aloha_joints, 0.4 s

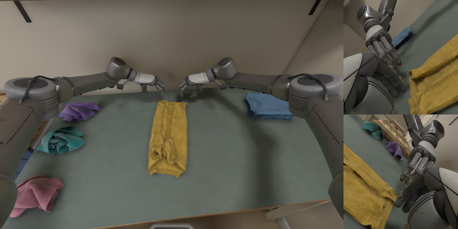R joints 76 41 -94 54 -16 51 78, 754 -84 853, 12 29 -95, 1 96 30, 39, tips 14 23 134, 25 78 135, 7 79 135, -11 79 132. L joints 74 41 -89 51 -21 53 80, 756 87 852, 12 -29 -95, 0 96 -29, 39, tips 14 -23 134, 25 -79 135, 7 -78 135, -12 -79 132. Torso joints 642. Base. Head 0 46. Camera 138 0 1342, 69 0 -72, 0 -100 0
[1.284, 0.710, -1.559, 0.893, -0.366, 0.929, 1.392, 0.38, 0.014, -0.023, 0.134, 0.025, -0.079, 0.135, 0.007, -0.078, 0.135, -0.012, -0.079, 0.132, 1.318, 0.724, -1.642, 0.936, -0.276, 0.887, 1.362, 0.38, 0.014, 0.023, 0.134, 0.025, 0.078, 0.135, 0.007, 0.079, 0.135, -0.011, 0.079, 0.132, 0.642, 0.000, 0.000, 0.000, 0.001, 0.801]

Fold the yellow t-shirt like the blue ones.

[1.276, 0.658, -1.584, 0.834, -0.368, 0.946, 1.391, 0.41, 0.014, -0.022, 0.134, 0.025, -0.080, 0.135, 0.007, -0.080, 0.135, -0.012, -0.080, 0.132, 1.305, 0.704, -1.664, 0.944, -0.293, 0.868, 1.376, 0.41, 0.014, 0.022, 0.134, 0.025, 0.080, 0.135, 0.007, 0.080, 0.135, -0.011, 0.081, 0.132, 0.642, 0.000, 0.000, 0.000, 0.002, 0.800]
